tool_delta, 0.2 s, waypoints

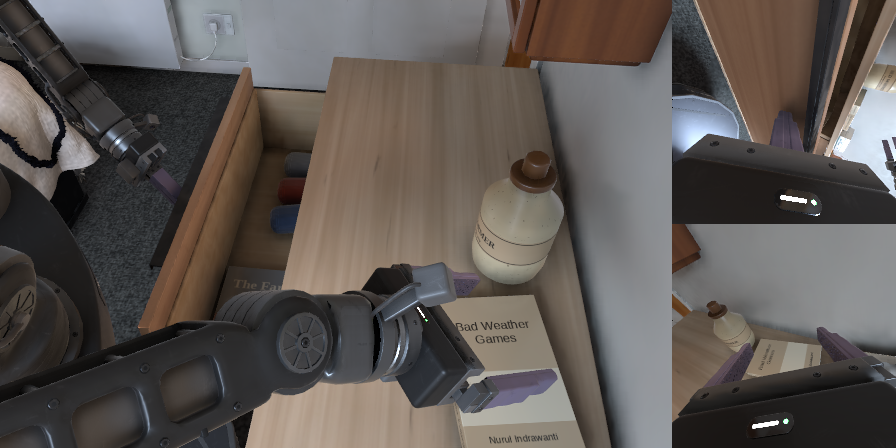R 154 488 305, 77 53 36, 43 0 -90, 110. L -278 779 751, 67 58 -46, 48 -82 -32, 0. Camera 944, -1 74 67, 100 1 0

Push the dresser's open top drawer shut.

R500500500500500500500 L522524532500500500501
